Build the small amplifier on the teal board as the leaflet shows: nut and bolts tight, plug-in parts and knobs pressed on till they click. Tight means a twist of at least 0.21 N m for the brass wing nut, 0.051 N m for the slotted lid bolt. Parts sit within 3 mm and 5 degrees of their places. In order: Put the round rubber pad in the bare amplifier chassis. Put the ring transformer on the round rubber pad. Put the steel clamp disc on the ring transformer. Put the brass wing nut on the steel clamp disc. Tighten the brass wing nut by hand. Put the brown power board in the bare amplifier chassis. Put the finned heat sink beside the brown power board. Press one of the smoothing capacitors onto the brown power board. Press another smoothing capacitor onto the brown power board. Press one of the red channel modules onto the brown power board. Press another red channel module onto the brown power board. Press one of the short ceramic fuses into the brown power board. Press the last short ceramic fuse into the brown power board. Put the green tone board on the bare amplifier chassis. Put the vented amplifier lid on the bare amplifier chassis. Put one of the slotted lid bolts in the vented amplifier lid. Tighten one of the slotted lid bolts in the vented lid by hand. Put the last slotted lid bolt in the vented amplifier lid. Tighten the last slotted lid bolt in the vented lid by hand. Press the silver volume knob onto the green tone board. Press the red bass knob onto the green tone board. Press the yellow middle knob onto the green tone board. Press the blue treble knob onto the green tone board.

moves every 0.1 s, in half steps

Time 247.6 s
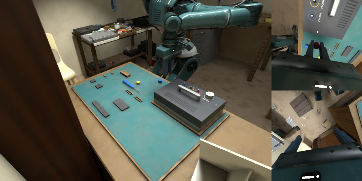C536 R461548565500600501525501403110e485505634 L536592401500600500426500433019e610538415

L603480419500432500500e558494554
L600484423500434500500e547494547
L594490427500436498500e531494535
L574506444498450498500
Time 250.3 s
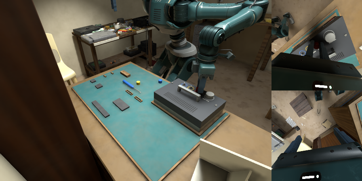C536 R461548565500600501525501403110e485504634 L563601379500600500480500402019e622537427

L500516500
L500518500
L500518500
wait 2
L500510500
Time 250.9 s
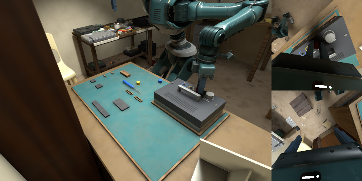C536 R461548566500600500525500403110e485504634 L563601379500600499481499402019e622537427

L500504500502500498510
L500502500502500500506
L500498500500500500500
hold
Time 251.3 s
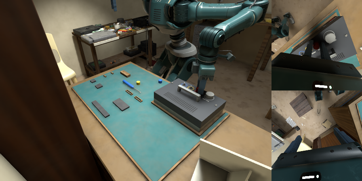C536 R461548565500600501525501403110e485504634 L563601379500600500481500402025e621537426

hold
hold
hold
hold
L500472500
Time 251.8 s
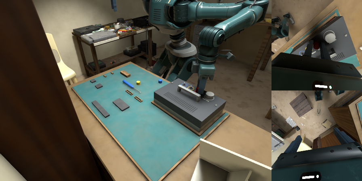C536 R461548565500600501525501403110e485504634 L564601379500600500480500402025e621537426

L496444504500502500500e500494502
L475438519500510500500e498496498
L449452536500522500507e488500486
L420480552500534500500e473502469
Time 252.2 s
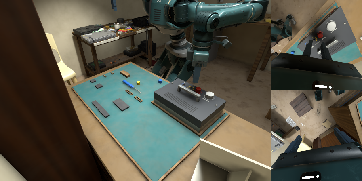C536 R461548565500600501525501403110e485505634 L558590383500600500473500404029e620536425

L404510565500542500500e461502459
L394526573500546500500e448508448
L394526573500546500500
L394526573502546500500
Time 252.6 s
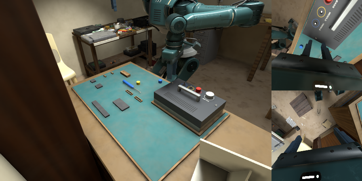C536 R461548565500600501525501403110e485505634 L537593398500600499444500417032e610537415

L396526573502544500500
L396526573500544502500
L396524573500544502500
L398526569500544500500
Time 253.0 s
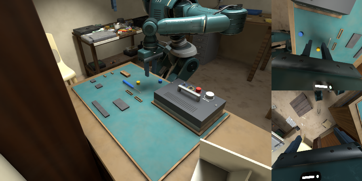C536 R461548565500600501525501403110e485505634 L512599415500600500418500443032e589540403

L408528561500540500500
L435536546502528502500
L461542529502516502500
L484548511500508500500
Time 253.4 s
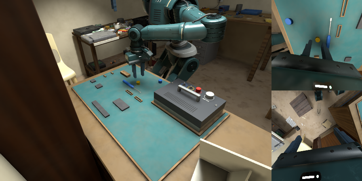C536 R461548565500600501525501403110e485505634 L500607424500600500409500459032e571545399

L494546502
L500530500
L500510500500500502500
hold
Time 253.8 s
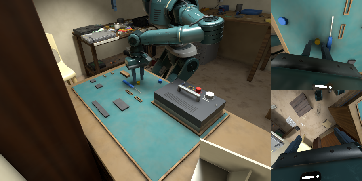C536 R461548565500600501525501403110e485505634 L500613424500600500408500460032e569546399

hold
hold
L500510498
L498520498
L498522498
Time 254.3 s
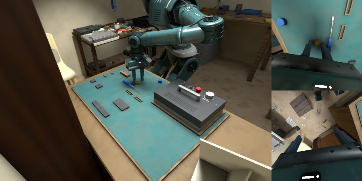C536 R461548565500600501525501403110e485505634 L500615424500600500408500460032e569546399

L498520500
L500512500
hold
hold
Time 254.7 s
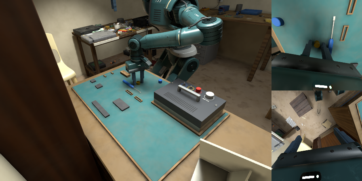C536 R461548565500600501525501403110e485505634 L500617424500600500408500460032e569547399

L500500500500500500477
hold
hold
hold
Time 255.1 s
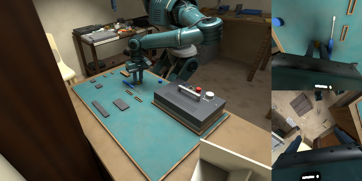C536 R461548565500600501525501403110e485505634 L500617424500600500408500460019e569547399

hold
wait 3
L500474500
L504450496500498500500
L525438483500488500500
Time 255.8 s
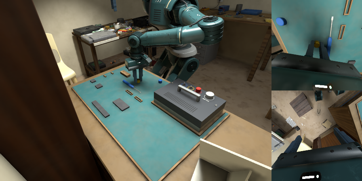C536 R460548565500600501525501403110e485505634 L500612423500600500409500459019e570546399

L549442468500476500500
L575450454500464500500
L590460445500458500500e607474531
L596466439500454498500e609480541
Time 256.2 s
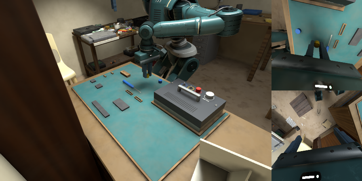C536 R461548565500600501525501403110e485505634 L514601414499600500420499439019e588540403

L596468439502454498500e599486547
L594468439500454498500
L596466437500454500500
L598466437500454500500
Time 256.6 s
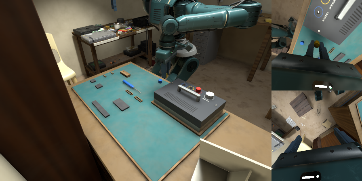C536 R461548565500600501525501403110e485504634 L534594401500600500446500416019e608537414

L594468439500456500500
L590474443500456498500e549496548
L580484450500462498500e537498539
L555506466500474498500e523504525
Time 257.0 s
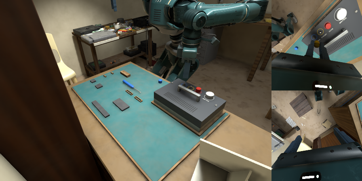C536 R461548565500600501525501403110e485505634 L552589389500600501474500404019e619536424

L531528479498484498500e512502512
L510542490
L504544496500498500500
L500528500
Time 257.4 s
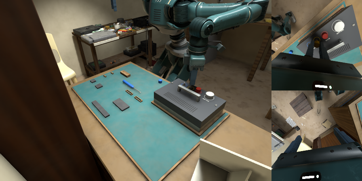C536 R460548565500600501525501403110e485505634 L557596386500600500481500402019e620536425

hold
hold
hold
hold
L500504500
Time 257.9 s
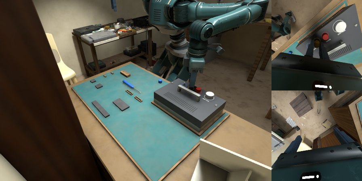C536 R461548565500600501525501403110e485505634 L556598387500600500481500402019e620536425

L500510500
L502512500
L500510500
L500510500
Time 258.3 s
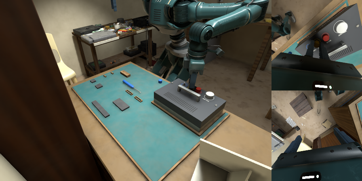C536 R461548565500600501525501403110e485505634 L557600387500600500481500402019e620536425

L500508500
L500506500
L500504500
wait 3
L500508500
L500512500
